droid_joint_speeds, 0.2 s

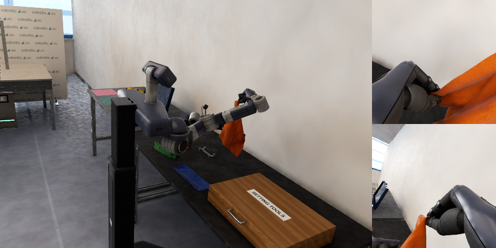R joints -25 96 59 65 15 -113 -40, 576 -21 1341, 3 76 -64, 45 57 69, 0, tips 15 40 125, 20 52 126, 3 50 125, -12 47 122, -27 49 109. L joints 48 53 -72 107 34 -36 104, 579 40 1138, 33 -92 -21, -94 -34 0, 0, tips 14 -39 125, 21 -49 125, 3 -48 126, -13 -47 122, -28 -49 110. Torso joints 597. Base. Camera -475 -1376 1799, 43 83 -35, 90 -43 8

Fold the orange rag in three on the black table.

[0.00, 0.00, 0.00, 0.00, 0.00, 0.00, 0.00, 1.00, 0.000, 0.000, 0.000, 0.000, 0.000, 0.000, 0.000, 0.000, 0.000, 0.000, 0.000, 0.000, 0.000, 0.000, 0.000, 0.00, 0.00, 0.00, 0.00, 0.00, 0.00, 0.00, 1.00, 0.000, 0.000, 0.000, 0.000, 0.000, 0.000, 0.000, 0.000, 0.000, 0.000, 0.000, 0.000, 0.000, 0.000, 0.000, 0.000, 0.000, 0.000, 0.00]
